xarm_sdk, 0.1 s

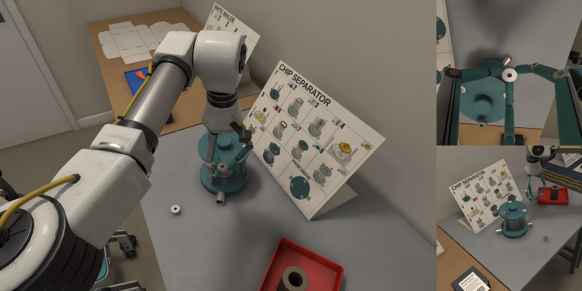R 599 -279 197, 0 0 -100, -91 40 0, 22, tips 0 -17 198, 15 9 199, -15 9 199. Base. Camera 421 -658 705, 28 64 -72, 91 -41 -1
arm.set_servo_cartesian([598.8, -278.6, 196.6, -179.9, 0.0, -113.8])
arm.set_gripper_position(106)
arm.move_thumb(0.0, -17.0, 198.1)
arm.move_index(15.3, 9.4, 198.5)
arm.move_middle(-14.5, 8.7, 198.6)
base.move(0.0, 0.0, 0.0)

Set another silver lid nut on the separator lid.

arm.set_servo_cartesian([596.6, -222.1, 209.6, -179.9, 0.0, -73.8])
arm.set_gripper_position(33)
arm.move_thumb(0.0, -1.6, 193.0)
arm.move_index(-6.4, -4.4, 188.8)
arm.move_middle(6.5, -4.1, 189.6)
base.move(0.0, 0.1, 0.0)
